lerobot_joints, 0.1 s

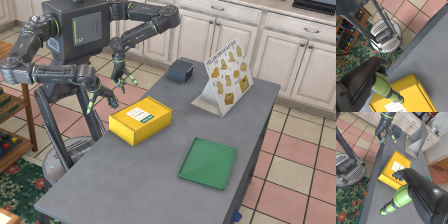R joints 79 51 -76 92 110 -80 -52, 462 -199 1006, -6 -11 -99, -4 99 -10, 96, tips 15 -12 123, 21 106 124, 4 106 125, -12 107 121, -28 105 102. L joints 100 20 -114 132 74 -74 -59, 334 73 939, 72 10 -69, 68 10 73, 71, tips 15 11 123, 15 -105 124, 7 -43 74, -10 -40 66, -21 -39 59. Torso joints 457. Base. Camera 1546 -975 1946, -54 61 -58, 70 71 8
{"right_j1.pos": 79.4, "right_j2.pos": 50.5, "right_j3.pos": -75.5, "right_j4.pos": 91.6, "right_j5.pos": 109.9, "right_j6.pos": -79.8, "right_j7.pos": -52.2, "right_grip.pos": 100, "right_thumb_x.pos": 15.1, "right_thumb_y.pos": -11.8, "right_thumb_z.pos": 123.1, "right_index_x.pos": 21.5, "right_index_y.pos": 105.8, "right_index_z.pos": 123.8, "right_middle_x.pos": 4.3, "right_middle_y.pos": 105.9, "right_middle_z.pos": 125.4, "right_ring_x.pos": -12.3, "right_ring_y.pos": 106.5, "right_ring_z.pos": 121.4, "right_little_x.pos": -28.4, "right_little_y.pos": 104.6, "right_little_z.pos": 102.1, "left_j1.pos": 99.5, "left_j2.pos": 20.3, "left_j3.pos": -113.6, "left_j4.pos": 131.5, "left_j5.pos": 74.2, "left_j6.pos": -73.6, "left_j7.pos": -58.7, "left_grip.pos": 73, "left_thumb_x.pos": 15.2, "left_thumb_y.pos": 11.4, "left_thumb_z.pos": 123.0, "left_index_x.pos": 15.0, "left_index_y.pos": -104.9, "left_index_z.pos": 123.6, "left_middle_x.pos": 6.6, "left_middle_y.pos": -43.3, "left_middle_z.pos": 74.1, "left_ring_x.pos": -9.9, "left_ring_y.pos": -39.9, "left_ring_z.pos": 66.1, "left_little_x.pos": -21.2, "left_little_y.pos": -39.1, "left_little_z.pos": 59.3, "t1.pos": 457.0, "forward.pos": 0.0, "left.pos": 0.0, "turn_left.pos": 0.0}

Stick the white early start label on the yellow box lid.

{"right_j1.pos": 79.7, "right_j2.pos": 50.6, "right_j3.pos": -75.4, "right_j4.pos": 91.7, "right_j5.pos": 110.1, "right_j6.pos": -80.1, "right_j7.pos": -52.1, "right_grip.pos": 100, "right_thumb_x.pos": 15.1, "right_thumb_y.pos": -11.9, "right_thumb_z.pos": 123.4, "right_index_x.pos": 20.9, "right_index_y.pos": 106.6, "right_index_z.pos": 124.2, "right_middle_x.pos": 4.3, "right_middle_y.pos": 105.4, "right_middle_z.pos": 125.6, "right_ring_x.pos": -12.6, "right_ring_y.pos": 106.8, "right_ring_z.pos": 122.1, "right_little_x.pos": -28.2, "right_little_y.pos": 104.4, "right_little_z.pos": 101.9, "left_j1.pos": 104.6, "left_j2.pos": 27.1, "left_j3.pos": -112.4, "left_j4.pos": 135.6, "left_j5.pos": 80.0, "left_j6.pos": -75.1, "left_j7.pos": -55.5, "left_grip.pos": 74, "left_thumb_x.pos": 15.0, "left_thumb_y.pos": 12.4, "left_thumb_z.pos": 123.1, "left_index_x.pos": 15.0, "left_index_y.pos": -105.2, "left_index_z.pos": 123.5, "left_middle_x.pos": 6.5, "left_middle_y.pos": -43.4, "left_middle_z.pos": 73.5, "left_ring_x.pos": -9.9, "left_ring_y.pos": -39.9, "left_ring_z.pos": 65.7, "left_little_x.pos": -21.0, "left_little_y.pos": -39.1, "left_little_z.pos": 59.3, "t1.pos": 454.0, "forward.pos": 0.1, "left.pos": 0.0, "turn_left.pos": 0.0}
